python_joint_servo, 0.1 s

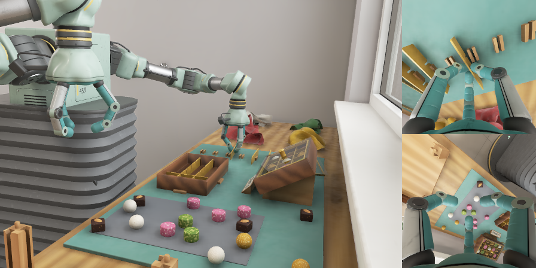R joints 121 84 -97 124 -125 137 81, 318 -420 230, 0 1 -100, 0 100 1, 44, tips 0 -30 132, 26 15 132, -26 15 132. L joints 68 50 -68 96 115 -117 83, 509 310 36, 0 0 -100, -100 -2 0, 6, tips 0 12 147, 8 -5 147, -10 -6 147. Torso joints 319. Base. Camera 676 -999 384, -22 95 -22, 97 23 4
right.servo_j([2.109, 1.466, -1.689, 2.166, -2.182, 2.387, 1.412])
right.gripper.move(0.044)
right.move_thumb(0.000, -0.030, 0.132)
right.move_index(0.026, 0.015, 0.132)
right.move_middle(-0.026, 0.015, 0.132)
left.servo_j([1.179, 0.867, -1.194, 1.675, 2.010, -2.045, 1.452])
left.gripper.move(0.006)
left.move_thumb(0.000, 0.012, 0.147)
left.move_index(0.008, -0.005, 0.147)
left.move_middle(-0.010, -0.006, 0.147)
torso.move(0.319)
base.move(0.000, 0.000, 0.000)

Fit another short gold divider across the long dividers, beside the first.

right.move_thumb(0.000, -0.031, 0.133)
left.gripper.move(0.000)
left.move_thumb(0.000, 0.011, 0.146)
left.move_index(0.007, -0.004, 0.146)
left.move_middle(-0.005, -0.003, 0.146)
